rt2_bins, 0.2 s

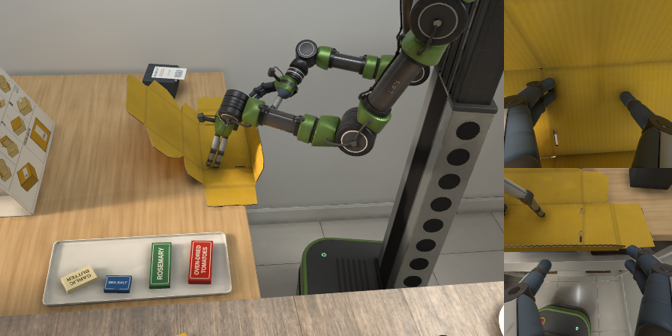R 456 -178 60, 73 13 -68, 22 -97 5, 110, tips 0 -64 145, 12 63 147, -12 63 147. L 584 27 19, 26 2 -97, 1 -100 -1, 95, tips 0 57 145, 12 -55 147, -12 -56 146. Base. Camera 462 1388 1096, 0 -77 -64, -100 -4 5

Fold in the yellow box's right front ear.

0 133 103 119 117 151 130 33 128 128 128 128 128 128 128 128 128 128 128 128 128 128 128 62 128 128 128 128 128 128 128 128 128 128 128 128
